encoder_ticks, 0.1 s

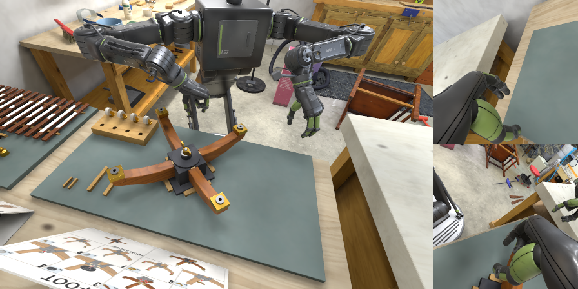R joints 79 76 -76 123 118 -68 -55, 335 -218 936, 5 2 -100, -12 99 1, 22, tips 15 21 124, 15 72 125, 6 43 74, -10 40 66, -21 39 59. L joints 96 32 -95 111 57 -90 95, 501 101 943, 0 0 -100, -97 -26 0, 56, tips 15 -12 125, 24 -82 125, 7 -83 125, -10 -40 66, -21 -39 59. Torso joints 367. Base. Camera 922 -345 1385, -65 24 -72, 28 96 7
2945,2908,1182,3446,3386,1269,1419,22,15,21,124,15,72,125,6,43,74,-10,40,66,-21,39,59,3143,2415,971,3314,2702,1028,3125,56,15,-12,125,24,-82,125,7,-83,125,-10,-40,66,-21,-39,59,367,0,0,2048

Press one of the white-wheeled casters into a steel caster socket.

2925,3021,1192,3475,3419,1269,1383,6,17,36,120,17,55,121,6,43,73,-10,40,65,-21,39,59,3142,2415,970,3313,2701,1028,3124,56,15,-12,125,24,-83,125,7,-83,125,-10,-40,66,-22,-39,59,367,0,0,2048
